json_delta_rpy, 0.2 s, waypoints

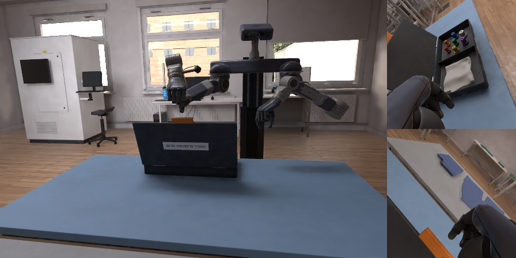R 674 -313 325, 10 3 -99, 95 30 11, 18, tips 15 24 124, 16 70 125, 6 43 74, -10 40 66, -21 39 60. L 392 42 202, 0 0 -100, -34 94 0, 25, tips 15 -19 124, 15 -75 126, 6 -43 74, -10 -40 66, -21 -39 60. Base. Camera 1700 -75 470, -96 -18 -21, -18 98 -3

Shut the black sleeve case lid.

{"right": {"position": {"x": 0.0, "y": 0.0, "z": -10.0}, "thumb": {"thumb_x": 0.1, "thumb_y": -0.2, "thumb_z": 0.0}, "index": {"index_x": -0.1, "index_y": 0.1, "index_z": 0.0}, "middle": {"middle_x": 0.0, "middle_y": 0.0, "middle_z": 0.1}, "ring": {"ring_x": 0.0, "ring_y": 0.5, "ring_z": -0.3}, "little": {"little_x": 0.2, "little_y": -0.1, "little_z": 0.1}}, "left": {"rotation": {"roll": 0.4, "pitch": -0.3, "yaw": -0.2}, "thumb": {"thumb_x": 0.1, "thumb_y": -0.3, "thumb_z": 0.0}, "index": {"index_x": -0.1, "index_y": 0.0, "index_z": 0.0}, "middle": {"middle_x": -0.1, "middle_y": 0.0, "middle_z": 0.1}, "ring": {"ring_x": -0.1, "ring_y": -1.0, "ring_z": -0.6}, "little": {"little_x": -0.6, "little_y": 0.1, "little_z": -0.1}}, "base": {"forward": 0.1, "left": 0.6, "turn_left": 0.0}}
